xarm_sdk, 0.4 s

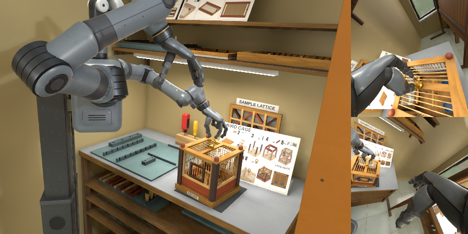R 300 -240 1441, 0 0 -100, 100 0 0, 96, tips 17 -13 122, 29 106 123, 6 107 125, -18 107 121. L 566 108 1126, 0 0 -100, -93 38 0, 28, tips 16 -32 123, 25 -62 124, 6 -91 125, -14 -43 56. Camera 94 -1092 1588, 22 93 -29, 98 -21 6
right.set_servo_cartesian([300.4, -239.9, 1441.1, -180.0, 0.1, 90.0])
right.set_gripper_position(850)
right.move_thumb(16.9, -12.7, 121.9)
right.move_index(29.1, 106.0, 123.5)
right.move_middle(5.6, 107.0, 124.6)
right.move_ring(-18.0, 106.8, 121.1)
left.set_servo_cartesian([566.0, 108.4, 1125.8, 179.8, -0.1, -112.0])
left.set_gripper_position(250)
left.move_thumb(15.7, -31.7, 123.4)
left.move_index(24.9, -61.9, 124.3)
left.move_middle(5.6, -91.0, 124.8)
left.move_ring(-13.6, -43.3, 56.2)

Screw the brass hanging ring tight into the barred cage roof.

right.set_servo_cartesian([300.9, -241.1, 1440.8, -180.0, 0.0, 90.1])
right.move_thumb(16.8, -12.7, 121.9)
right.move_index(29.1, 105.9, 123.5)
left.set_servo_cartesian([564.6, 107.0, 1125.8, 180.3, -0.2, -58.7])
left.move_thumb(15.6, -31.9, 123.4)
left.move_index(24.5, -62.3, 124.3)
left.move_middle(5.6, -90.8, 124.8)
left.move_ring(-13.4, -43.4, 56.1)
